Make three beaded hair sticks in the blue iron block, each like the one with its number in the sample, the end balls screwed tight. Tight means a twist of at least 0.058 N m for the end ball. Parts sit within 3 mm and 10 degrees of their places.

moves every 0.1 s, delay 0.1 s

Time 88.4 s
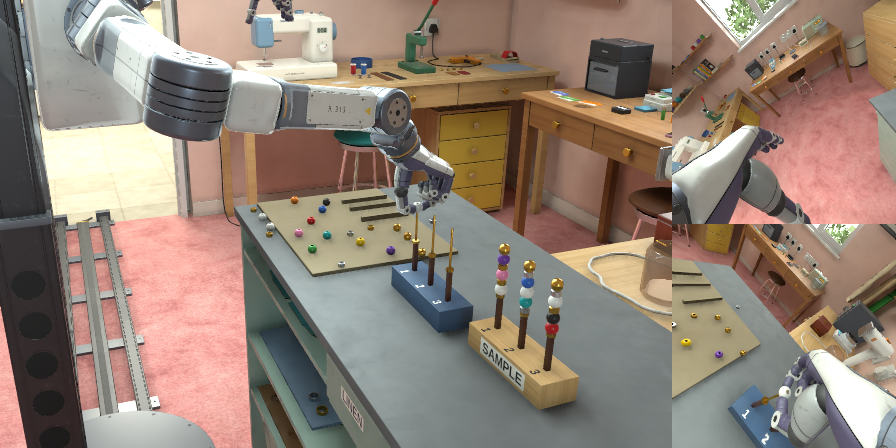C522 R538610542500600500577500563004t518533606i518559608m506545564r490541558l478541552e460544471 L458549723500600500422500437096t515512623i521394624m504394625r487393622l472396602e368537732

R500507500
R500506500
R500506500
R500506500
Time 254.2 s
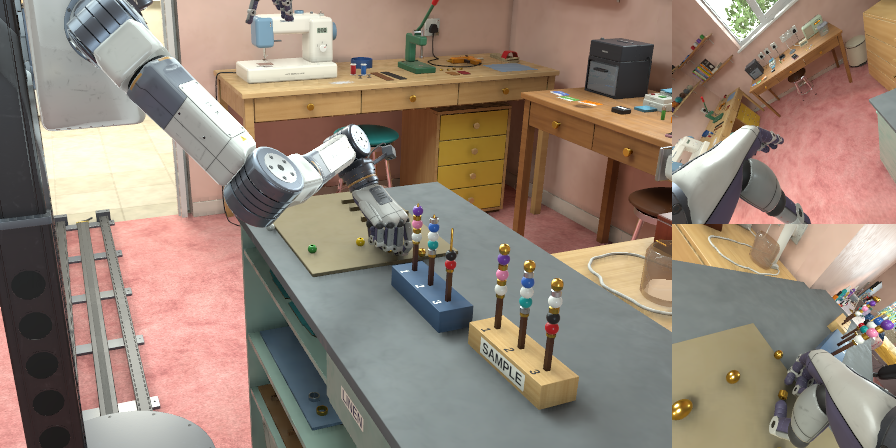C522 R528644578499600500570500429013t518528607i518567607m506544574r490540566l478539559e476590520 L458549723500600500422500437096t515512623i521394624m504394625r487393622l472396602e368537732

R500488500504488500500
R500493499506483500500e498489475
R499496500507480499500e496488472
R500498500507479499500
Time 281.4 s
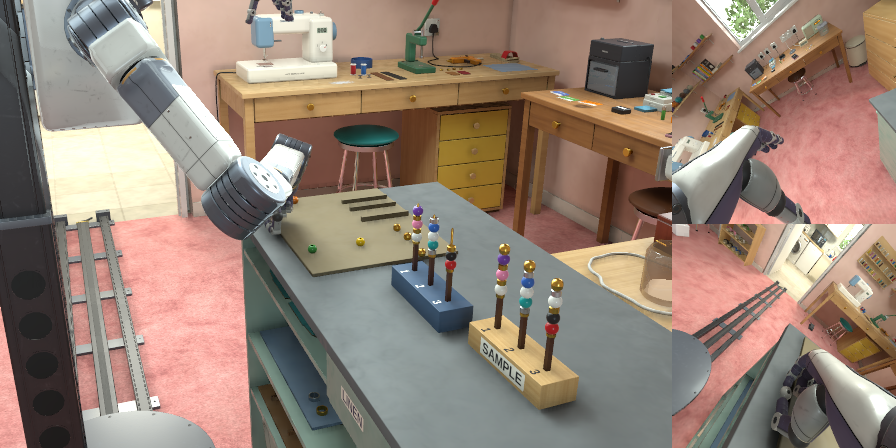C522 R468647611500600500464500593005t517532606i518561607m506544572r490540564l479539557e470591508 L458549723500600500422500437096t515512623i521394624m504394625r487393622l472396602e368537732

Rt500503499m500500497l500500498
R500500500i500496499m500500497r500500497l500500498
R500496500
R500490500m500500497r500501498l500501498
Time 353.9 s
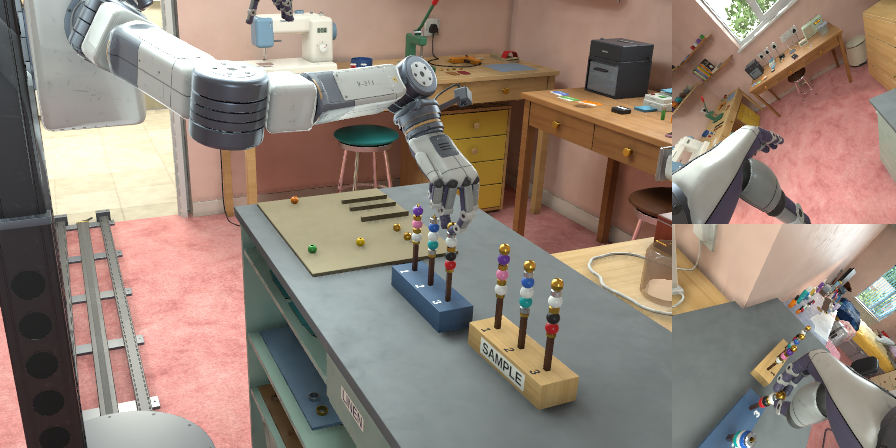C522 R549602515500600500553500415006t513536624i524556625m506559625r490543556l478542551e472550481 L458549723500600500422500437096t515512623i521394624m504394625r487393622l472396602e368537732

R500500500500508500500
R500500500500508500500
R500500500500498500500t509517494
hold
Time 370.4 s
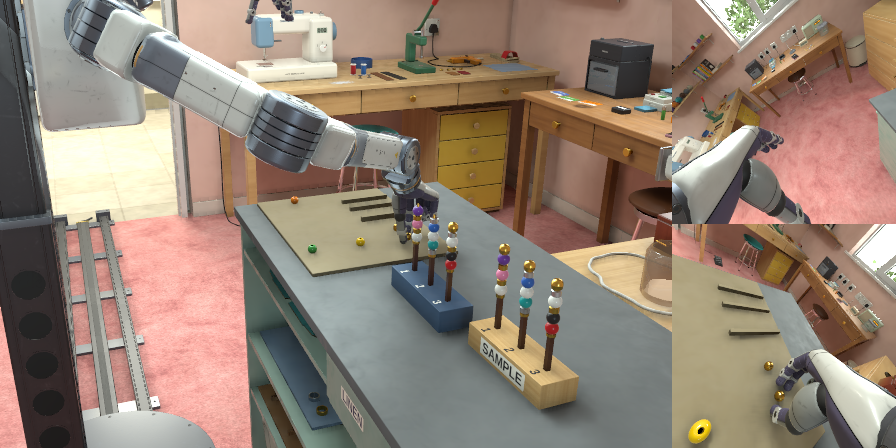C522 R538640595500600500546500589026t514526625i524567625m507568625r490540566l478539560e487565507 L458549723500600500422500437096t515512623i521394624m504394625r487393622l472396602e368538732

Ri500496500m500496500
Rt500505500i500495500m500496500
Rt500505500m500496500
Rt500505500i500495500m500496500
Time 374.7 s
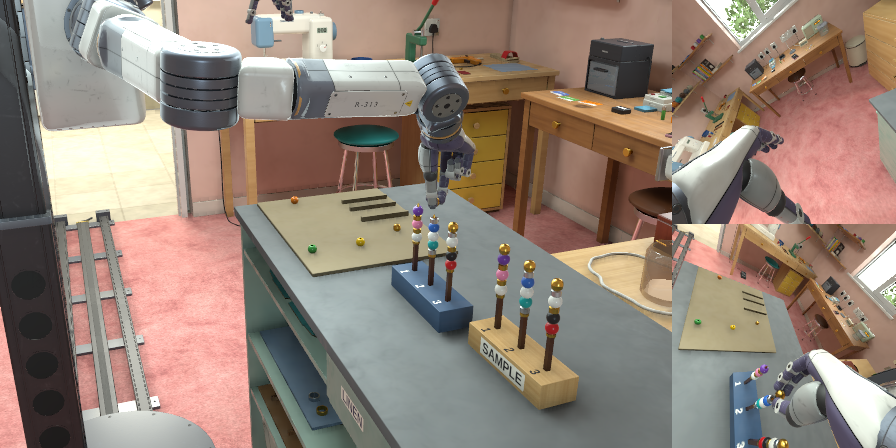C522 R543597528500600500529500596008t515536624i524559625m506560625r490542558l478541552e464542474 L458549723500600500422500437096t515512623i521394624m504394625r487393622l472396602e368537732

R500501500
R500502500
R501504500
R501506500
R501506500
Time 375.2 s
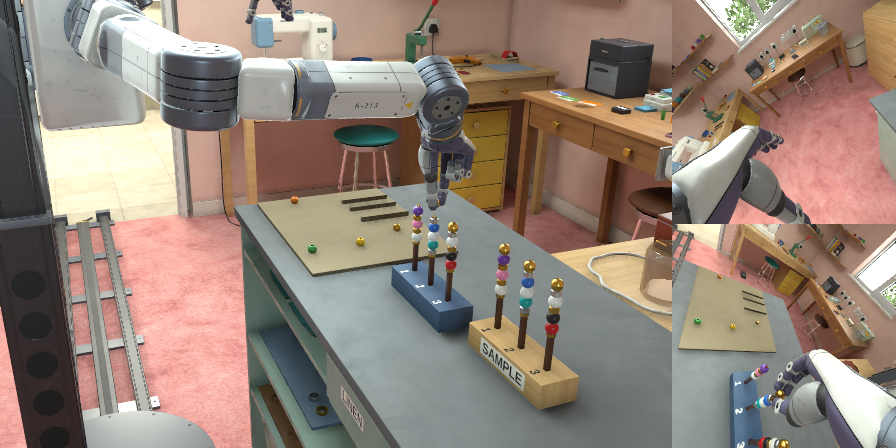C522 R543598528500600500529500596008t515536624i524559625m506560625r490542558l478541552e464542474 L458549723500600500422500437096t515512623i521394624m504394625r487393622l472396602e368537732

R500506500
R500505500
R500504500
R500502500
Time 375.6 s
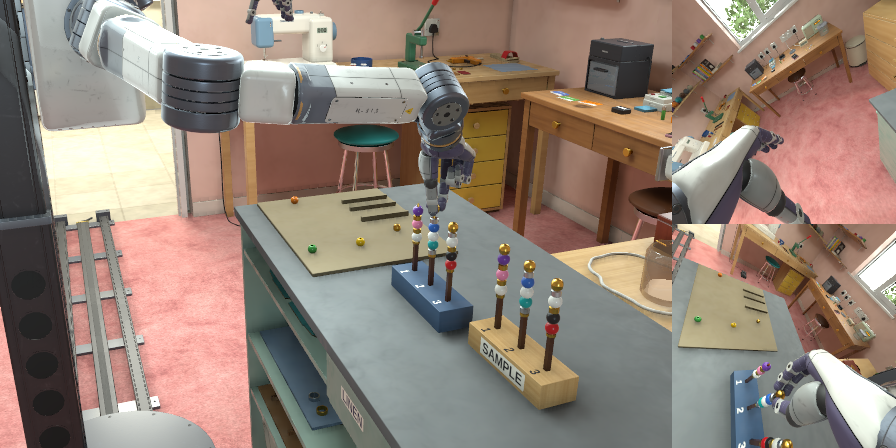C522 R543600528500600500529500596008t515536624i524559625m506560625r490542558l478541552e465543474 L458549723500600500422500437096t515512623i521394624m504394625r487393622l472396602e368537732

R500502500m500495498r500501500
R500502500
R500502500
R500502500
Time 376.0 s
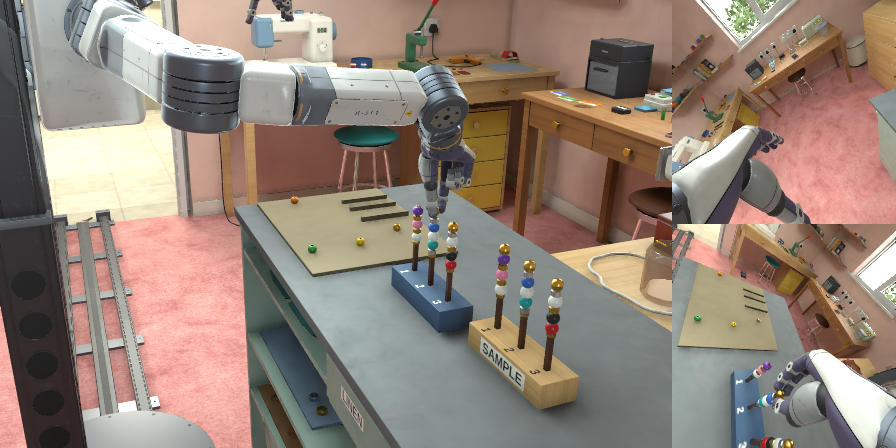C522 R543601528500600500529500596008t515536624i524559625m506559625r490542558l478541552e465543474 L458549723500600500422500437096t515512623i521394624m504394625r487393622l472396602e368537732

R500502500
R500502500
R500502500
hold
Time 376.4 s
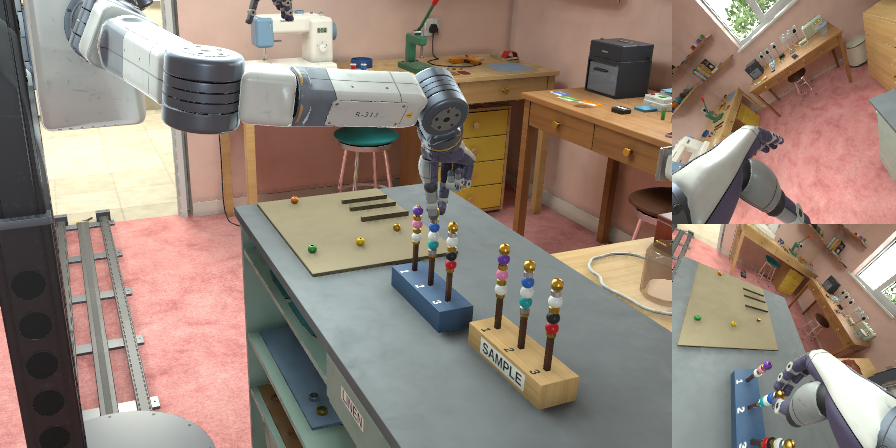C522 R543602528500600500529500596008t515536624i524559625m506559625r490542558l478541552e465543474 L458549723500600500422500437096t515512623i521394624m504394625r487393622l472396602e368537732

hold
R500500500500507500500t500510497i499494498m500494497l500501500
R500500500500516500500t500512497i498493498m500493497r500500499l500501499
R500500500500529500500t500512496
R500500499500537500500t501513496i499494498r500501499
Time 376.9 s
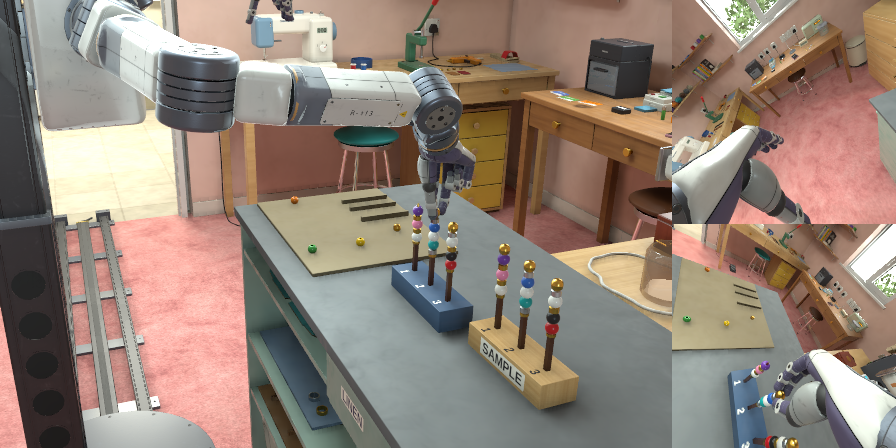C522 R543602528500600500541500591007t514536625i523558625m507559625r490542557l478542552e463542473 L458549723500600500422500437096t515512623i521394624m504394625r487393622l472396602e368537732

R499500500500541500500t502513496r500501499
R500500500501542500500
R500500501501542500500
R500500501501541500500
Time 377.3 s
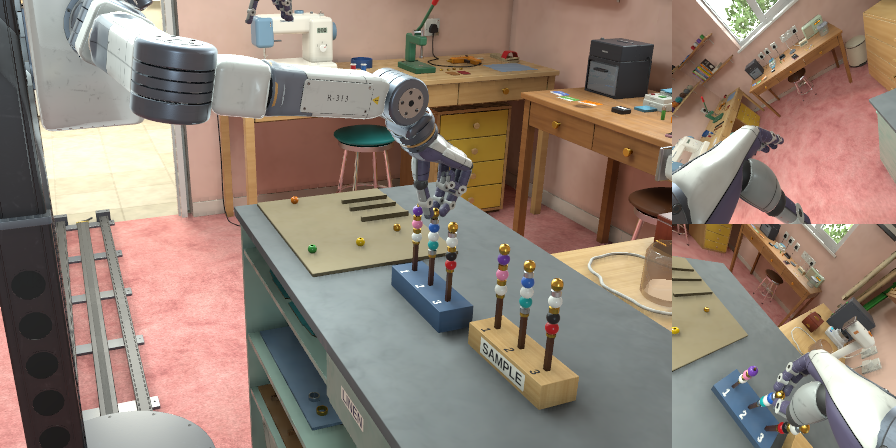C522 R543602528499600500581501558007t514536625i524557625m507559625r490543556l478542551e457539469 L458549723500600500422500437096t515512623i521394624m504394625r487393622l472396602e368537732

R500500501500543500500
R501500500500546500500
R501500500500551499500e521507512
R502500500500556500500
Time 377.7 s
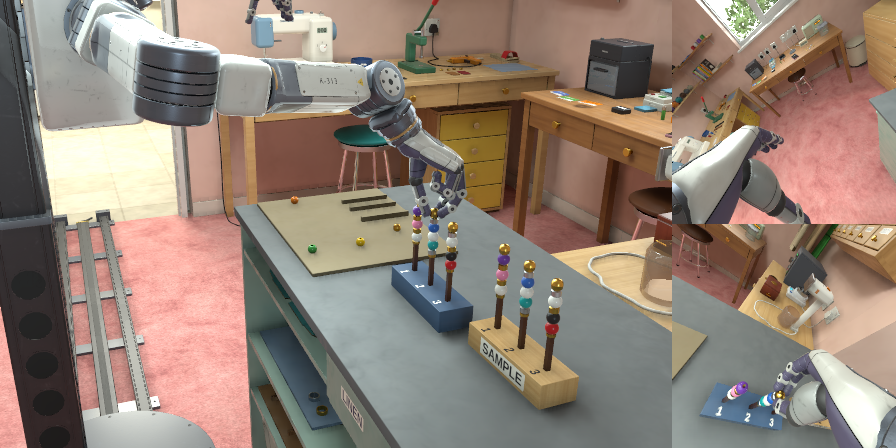C522 R543602528499600500600501505007t514536625i524557625m507559625r490543556l478542551e458540469 L458549723500600500422500437096t515512623i521394624m504394625r487393622l472396602e368537732

R502500500500561500500
R502500500499563500500
R501500500499563501500
R500500500499564501500
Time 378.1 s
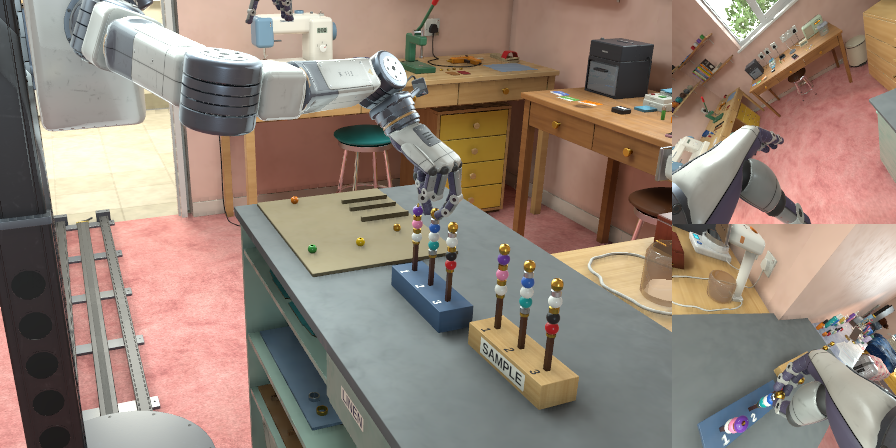C522 R543602528501600501581500442007t514536625i524557625m507559625r490543556l478542551e469545478 L458549723500600500422500437096t515512623i521394624m504394625r487393622l472396602e368537732

R499500500500556501500t503513496e534513538
R499500501499543501500
Rt502507498i499497499m499496498
R499500500500501501500t500501500i500499500m500499500
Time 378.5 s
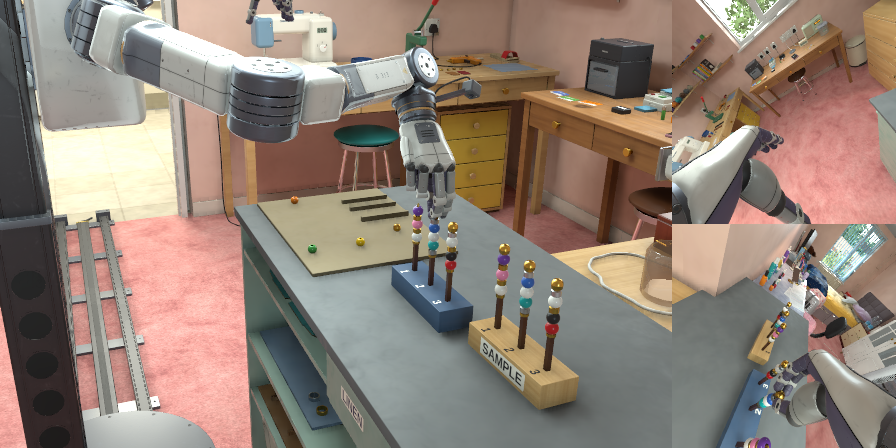C522 R543602528501600500518500402007t515536625i524557625m507559625r490543556l478542551e481550491 L458549723500600500422500437096t515512623i521394624m504394625r487393622l472396602e368538732

R499500499500481501500t499498500i500502500m500502500
R500500499500461500500t499496500i500504500m501504500
R500500499500448500500m500504500
R499500500500442500500
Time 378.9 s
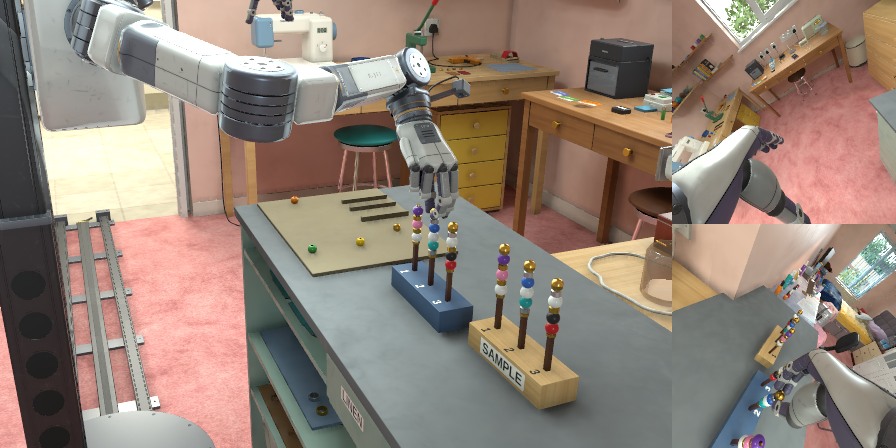C522 R543601528500600500538500408012t514533625i524560625m507561625r490543556l478542551e479549489 L458549723500600500422500437096t515512623i521394624m504394625r487393622l472396602e368537732

R499500500500441500500t500498500m499500500r500500503l500500502
R499500500500440500500t501499500i500501500r500498506l501498505
R499500500500442500500r500499504l500499503
R499499500501444499500r500498505l501498505
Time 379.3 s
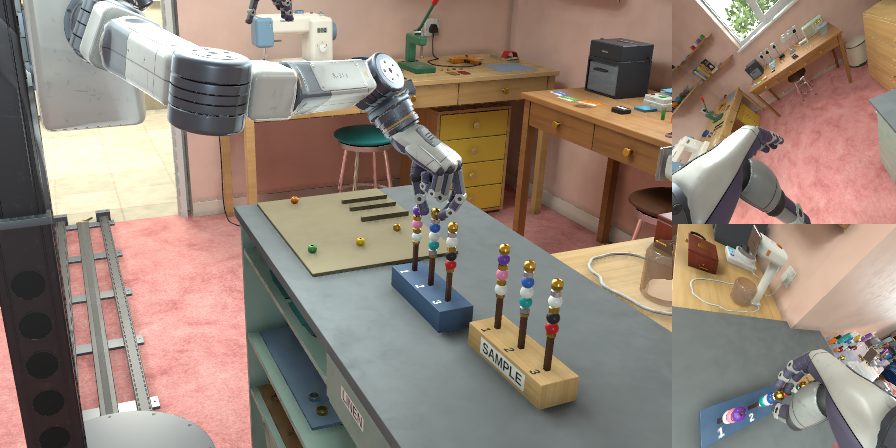C522 R543602528499600499595501468017t514531625i524562625m506563625r490542560l478540555e466544475 L458549723500600500422500437096t515512623i521394624m504394625r487393622l472396602e368538732

R500499500501448499500r500498504l501499504
R501499499501453499500l501499503
R501500500501456500500r500500502l500500502
R501499499501459500500l500500501
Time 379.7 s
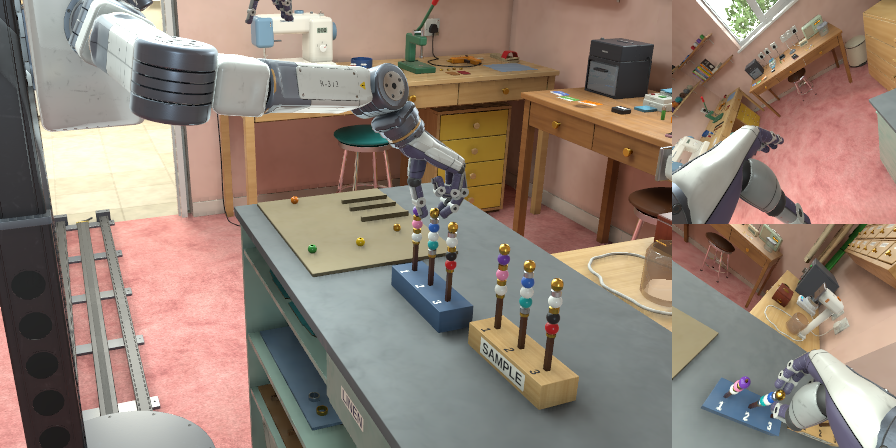C522 R543602528499600499595501533017t515531625i524563625m506563625r490540565l479539559e457539469 L458549723500600500422500437096t515512623i521394624m504394625r487393622l472396602e368538732

R502499500501459499500
R501499500501459499500
R501500500501461499500t500507499i500495500m500496500
R501499500501468500500e514504508
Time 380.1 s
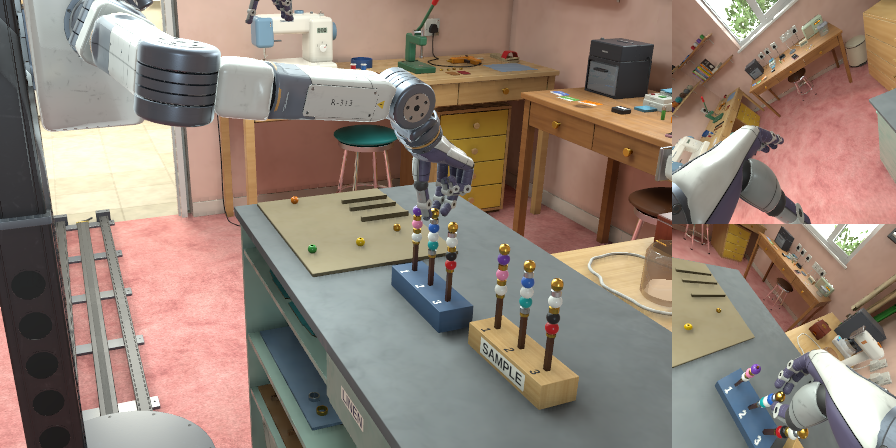C522 R543602528500600500565500576017t515531625i524562625m506562625r490540566l478539560e458540470 L458549723500600500422500437096t515512623i521394624m504394625r487393622l472396602e368538732

R500500501501477500500t500506500i500495500m500495500
R500500500500489500500t500499500i499495500m501500500
R499501500500501500500t500503499i499498499m500498499
R500501499499511500500t500509497i499497499m500497498r500500498l500500498
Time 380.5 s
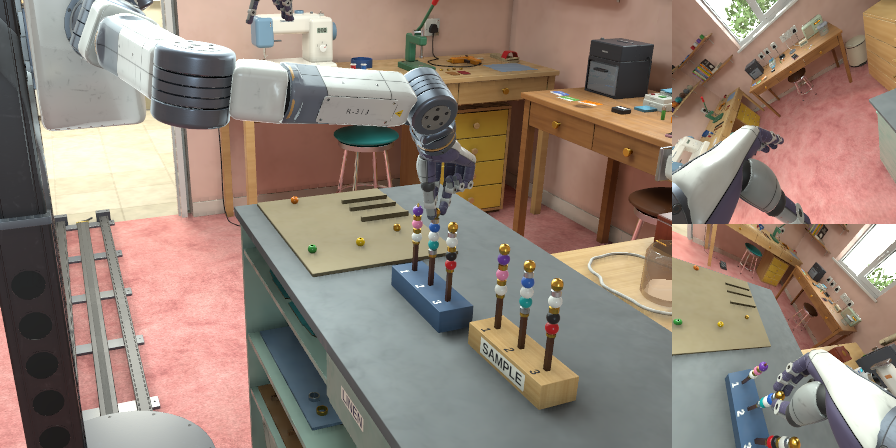C522 R543601528500600500543500590009t515534625i524557626m506560626r490540566l478539560e462541472 L458549723500600500422500437096t515512623i521394624m504394625r487393622l472396602e368537732

R500501499500520500500t501511496m500496498r500500497l501500497
R500500500500530500500t501510497
R499500501500537500500i499496498m500495498r500500497l501501497
R499500501500540500500r500500497
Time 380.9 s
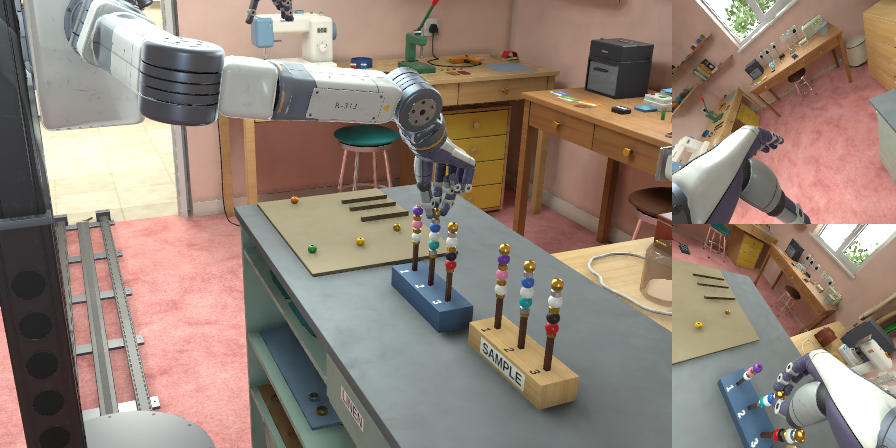C522 R543602528500600500562500578008t515536624i524558626m507560625r490540563l479539557e459540470 L458549723500600500422500437096t515512623i521394624m504394625r487393622l472396602e368537732

R500501500500540500500t501510497i499495498m499494498l501500498
R501500500500540500500t501512497m499493498r500500497l500500498
R501500500500542500500t501513496l500500498
R501500501500546500500r500501497l500500498
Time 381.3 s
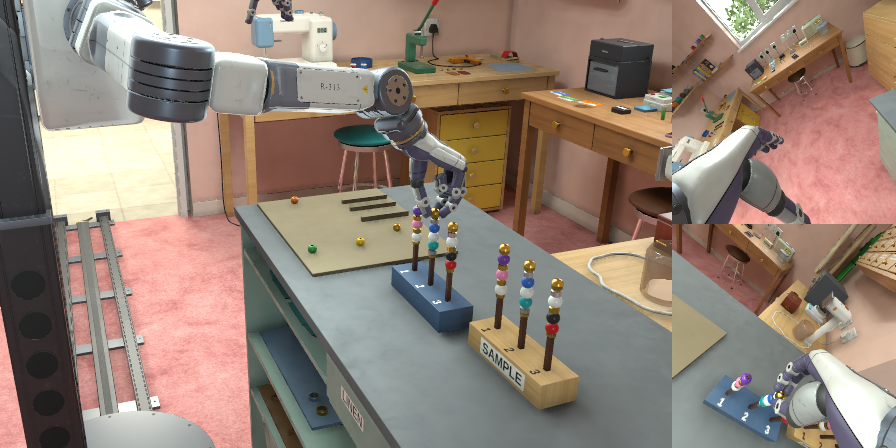C522 R543602528500600500595501531007t515536624i524557625m506559625r490540559l479540554e457539469 L458549723500600500422500437096t515512623i521394624m504394625r487393622l472396602e368537732

R501501500500550500500l500501498
R501501500500555500500m500493497e529513519
R501501500500558500500
R501500500500558500500t501512496r500501499l500501499
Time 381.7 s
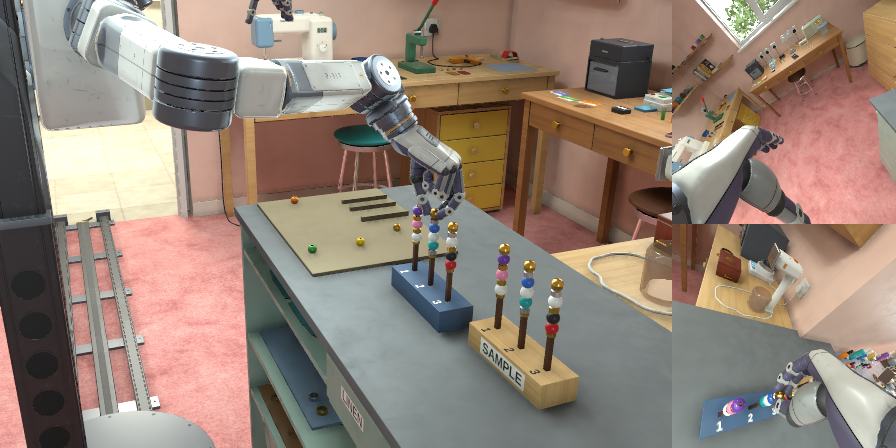C522 R543601528500600501594500466006t515536624i524557625m506559625r490541557l478541552e463542473 L458549723500600500422500437096t515512623i521394624m504394625r487393622l472396602e368537732

R501501500500559501500e540514535
R500501500500559501500
R500500500499555501500r499502499
R499501500499543502500
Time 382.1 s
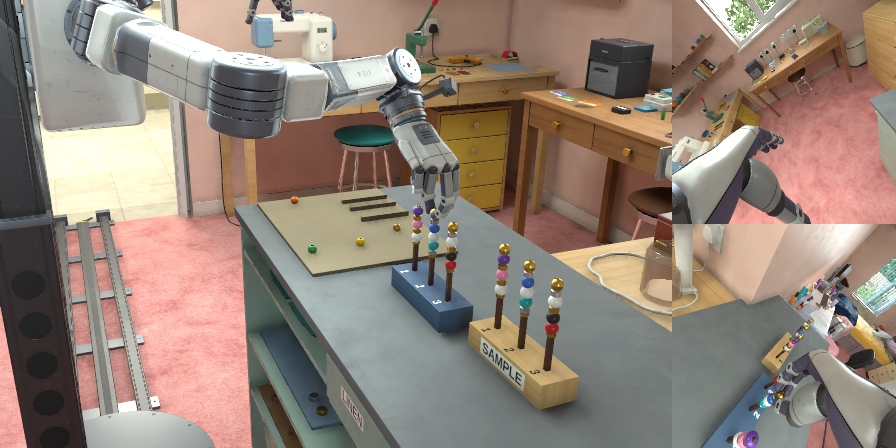C522 R543601528501600501545500411006t515536624i524557625m506559625r490542556l478542551e476547485 L458549723500600500422500437096t515512623i521394624m504394625r487393622l472396602e368538732

R499501501499526502500t501508497i499497499m500496498r500501500
R499501500500505501500t500502500i500499500m500499500r501499500
R500500500500485500500t500498500i500502500m500502500
R500500499500464500500t500497500i500504500m500504500r500499500
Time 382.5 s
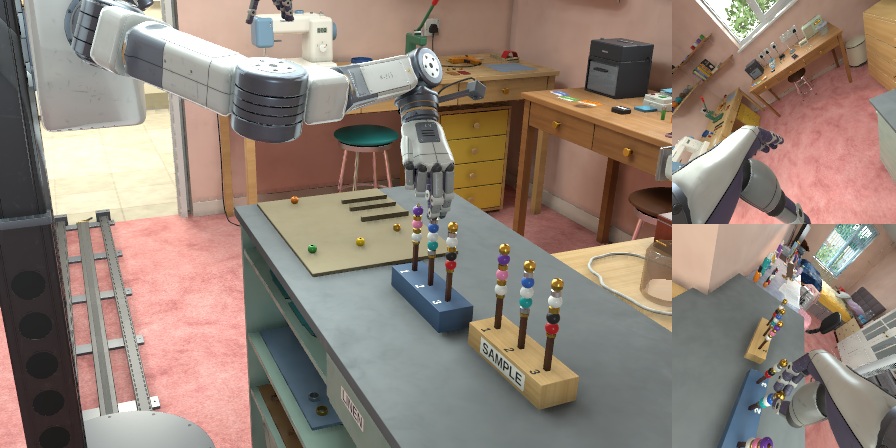C522 R543601528500600500519500402008t515535625i524557625m506560626r490543556l478542551e483550493 L458549723500600500422500437096t515512623i521394624m504394625r487393622l472396602e368538732

R500501500500450500500t500497500i500504500
R499501499500443500500
R499500500500441500500
R499499500500441500500t500499500r500499502l500499501
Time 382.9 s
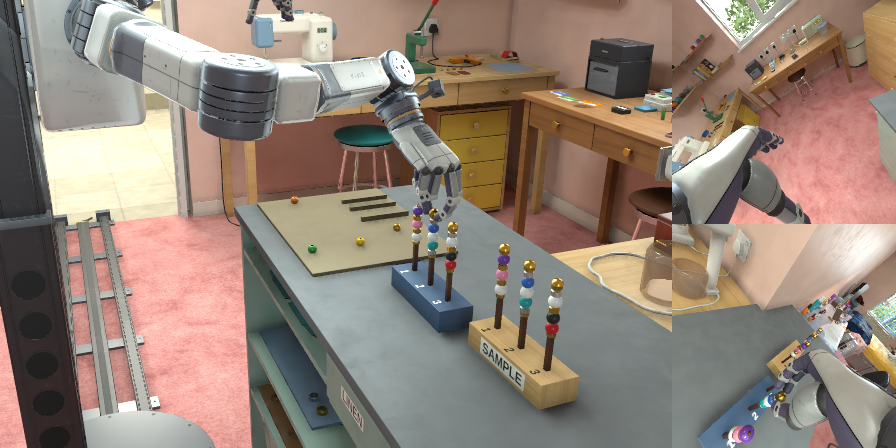C522 R543602528500600500573500432015t515532625i524561625m506563625r490542556l478542551e474547482 L458549723500600500422500437096t515512623i521394624m504394625r487393622l472396602e368538732

R500499501500441500500m500499500
R500499500501444500500t500499500i500501500l500499503
R500499500501447499500r500500504
R500500499501452499500r500499504l501499506
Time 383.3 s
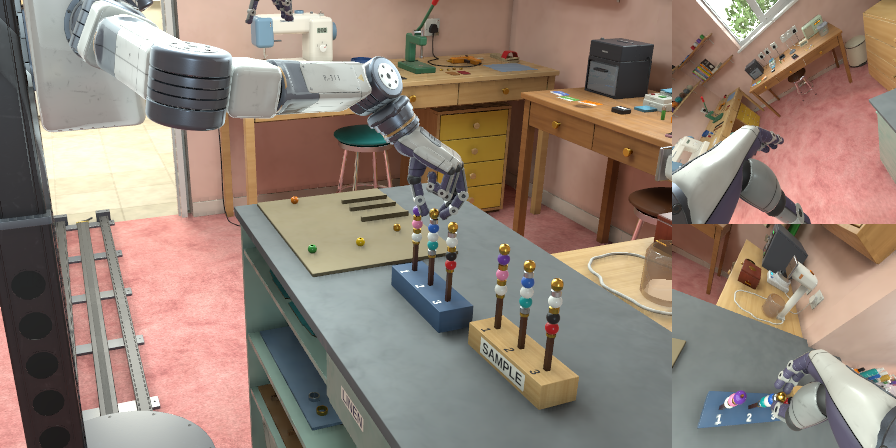C522 R543602528499600499600501500016t515532624i524562625m506563625r490541558l478540553e461541471 L458549723500600500422500437096t515512623i521394624m504394625r487393622l472396602e368538732

R500499499501456499500
R501499499501458500500r500500502l500500503
R502499500501459500500r500500502l500500502
R502500500501459500500
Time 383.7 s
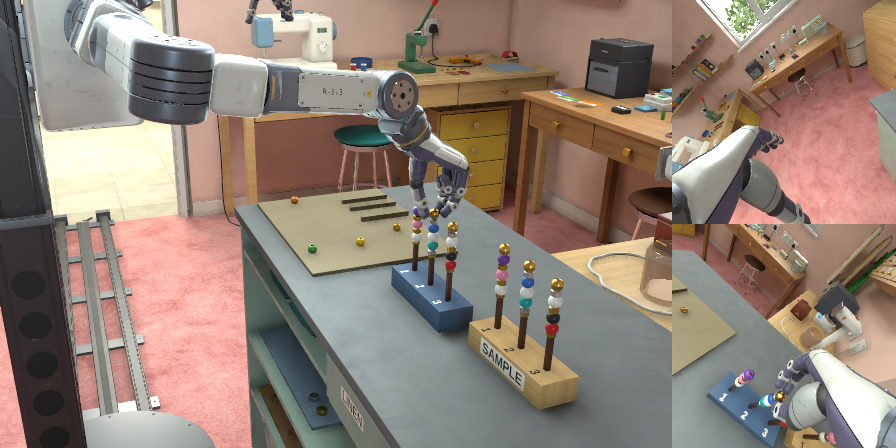C522 R543602528499600499584501554016t515531625i524562625m506562625r491540562l478540558e456539469 L458549723500600500422500437096t515512623i521394624m504394625r487393622l472396602e368538732

R501500500501461499500t500505500i500495500m500495500r500500503l501499502e514503507
R500500500501467499500
R500499501501474499500t500505500i500495500m500495500
R500499500500486500500t500500499i500495500m500500499
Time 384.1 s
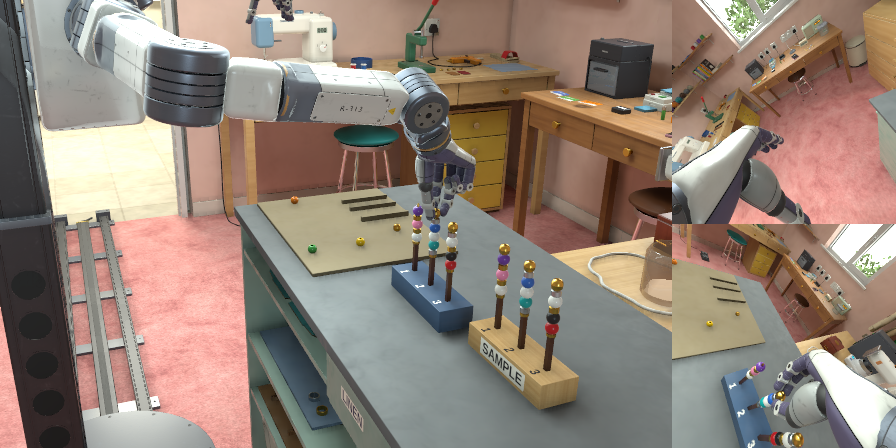C522 R543602528500600500554500584011t515534625i524559625m506560626r491540565l479539560e460540471 L458549723500600500422500437096t515512623i521394624m504394625r487393622l472396602e368537732

R500499500500494500500i500495500
Rt499502499i499497500m500498499
Rt500509498i499499499m500496499l500500499
Rt501513497i499498498m500494498r499500497l500500497
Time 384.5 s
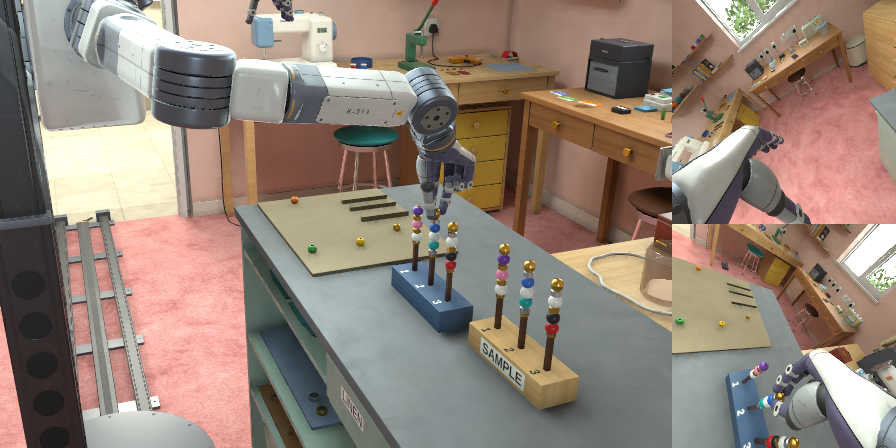C522 R543601528500600500542500591009t515533624i524555626m506559625r491540565l479539560e462541472 L458549723500600500422500437096t515512623i521394624m504394625r487393622l472396602e368537732

Rl501500497
Ri499496499m500494498r500500497
R500501500500502500500r500500497l501501497
R500501500500509500500m500493497
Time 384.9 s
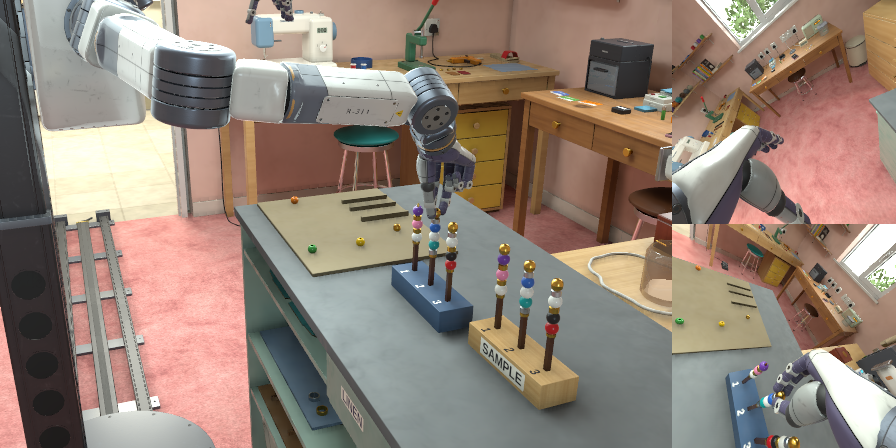C522 R543601528500600500542499591006t516536624i524556625m506559626r490540562l479539557e462541472 L458549723500600500422500437096t515512623i521394624m504394625r487393622l472396602e368537732

R500501500500517500500i499496498r500500497l500500498
R499501499500528500500t500510497r500501497l500500498
R500501500500535500500t500511497m499492497l500500498
R499501500500539501500t501513496r500501498l500501498
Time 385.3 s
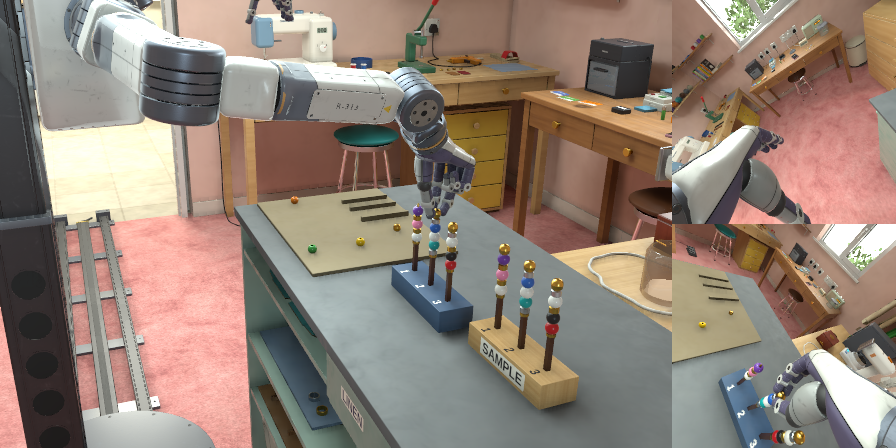C522 R543601528500600500564500577006t516536624i524555625m506559625r490541559l479539554e459540470 L458549723500600500422500437096t515512623i521394624m504394625r487393622l472396602e368537732

R500501501500540501500r500501498l500501498
R500501500500541500500i499496499
R501501501500542500500m500492496r499501499l500501499
R501501500500546500500
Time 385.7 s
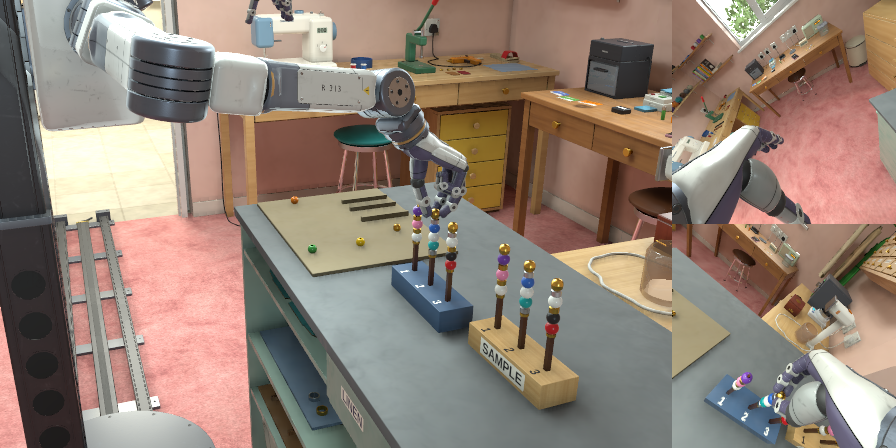C522 R543601528500600500594500535006t516536624i524555625m506559626r490542557l478541552e457538469 L458549723500600500422500437096t515512623i521394624m504394625r487393622l472396602e368537732

R501501500500550500500
R501501500500555500500e527512517
R501501501500557500500
R501501500500559500500
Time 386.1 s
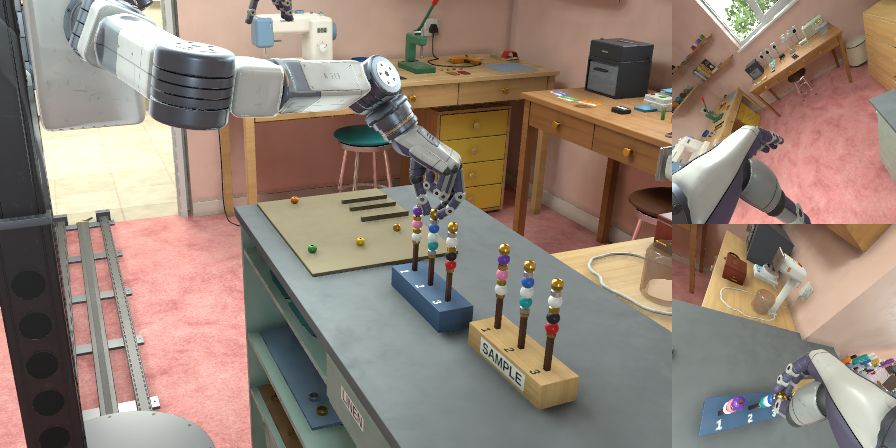C522 R543601528500600501595500470006t516536624i524555625m506559625r490542556l478541551e462541472 L458549723500600500422500437096t515512623i521394624m504394625r487393622l472396602e368537732

R501501500499560501500e541514535
R500501500499560501500t500512496r500501499
R500501500499557502500
R499501500500546502500
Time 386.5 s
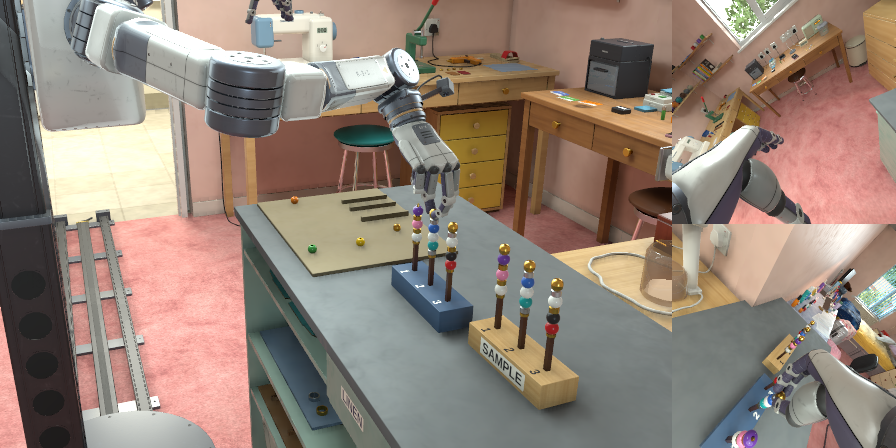C522 R543601528501600501556500417006t516536624i524555625m506559625r490542556l478541551e476547484 L458549723500600500422500437096t515512623i521394624m504394625r487393622l472396602e368538732

R499501500500530502500t500509497i499497499m500493497
R499501500500509501500t500503499i500499500m500498499
R499501500499489501500t500499500i500501500m500501500
R499501500500468500500t500497500i500503500m500503500
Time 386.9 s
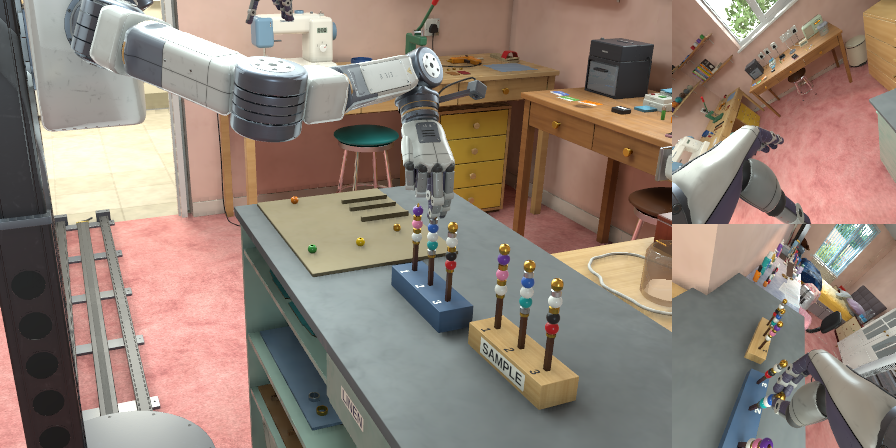C522 R543601528501600500518500402007t516535625i524555625m506559625r490543556l478541551e482550493 L458549723500600500422500437096t515512623i521394624m504394625r487393622l472396602e368538732

R500501500500453500500t500496500i500505500m500505500
R500501499500443500500
R499500500500441500500i500504500m500501500r500499501l500500501
R499499500500440500500i500503500m500499500r500498504l500500503
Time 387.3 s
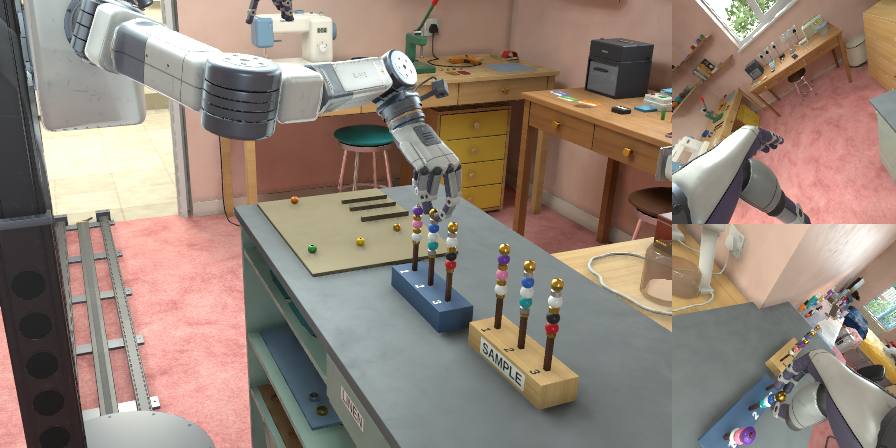C522 R543602528500600500571500429016t516531625i524560625m506564625r490543556l478541551e475547483 L458549723500600500422500437096t515512623i521394624m504394625r487393622l472396602e368538732

R499499501500441500500r500499504l500499503
R500499500500443499500r500499507l501498505
R500499500501446499500t499500500l501499503
R500499499501451499500r500499505l500500503
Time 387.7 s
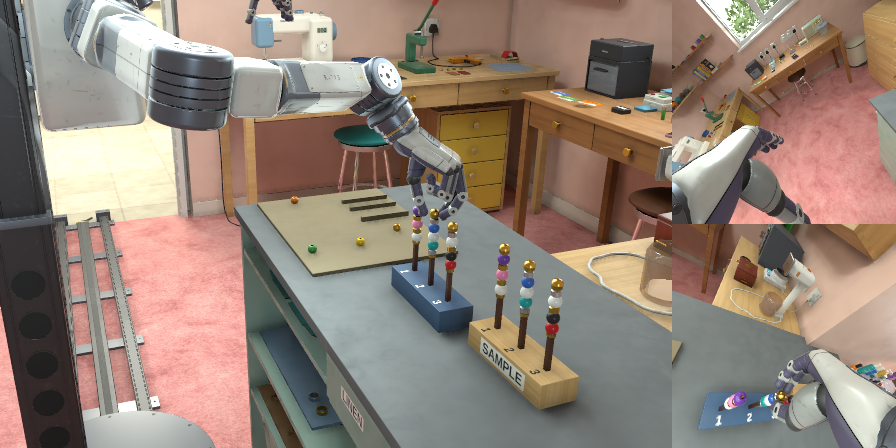C522 R543602528499600499599501488016t516531625i524562625m506563625r490541561l478540555e462541472 L458549723500600500422500437096t515512623i521394624m504394625r487393622l472396602e368538732

R501499499501455500500r500500502l500500502
R501499499501458500500r500500502
R502499500501459499500
R501499500501459499500l501500501
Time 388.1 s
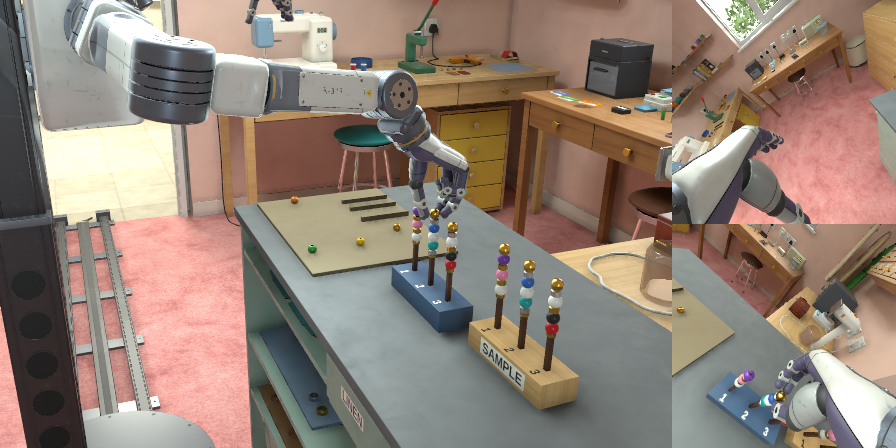C522 R543602528499600499585501552017t515531625i524562625m506563625r490540566l478539558e457539469 L458549723500600500422500437096t515512623i521394624m504394625r487393622l472396602e368538732

R501499500501460499500t500505500i500495500m500496500
R501499500501465500500t500506500m500495500e514502507
R501499501501473500500i500495500m500495500
R501499500500485500500t500500499i500495500m501500500
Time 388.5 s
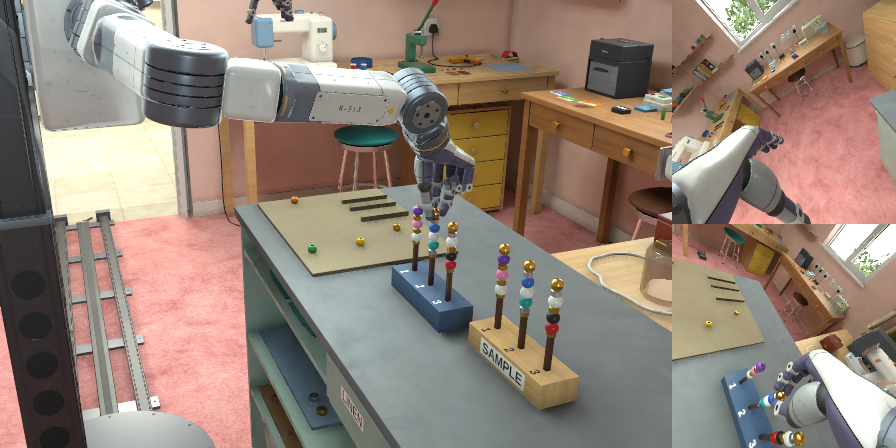C522 R543602528500600500551500586010t515534625i524558625m506560626r490540566l479539559e460541471 L458549723500600500422500437096t515512623i521394624m504394625r487393622l472396602e368537732

R499501500500495500500t500500499i500495500m500500499
R499501500500507500500t500504499i500499499m500498499
R499500500500516500500t500510498i499499499m500495499r500500499
R500500499500526500500t501513497i499498499m500494498r500500497l500500497
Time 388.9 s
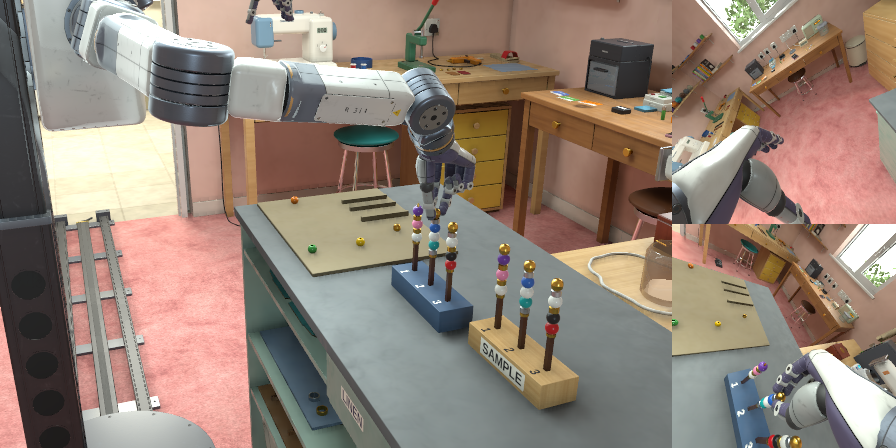C522 R543602528500600500549500587009t515534625i524555625m506560625r490540566l479539559e462540472 L458549723500600500422500437096t515512623i521394624m504394625r487393622l472396602e368537732

R500500500500534500500t501511497i499497499
R500501500500539500500i499496498m499493497r500500497
R499501501500540500500t501510497r500500497l501501498
R500501500500540500500t501512496i499496498m499492497l501501498
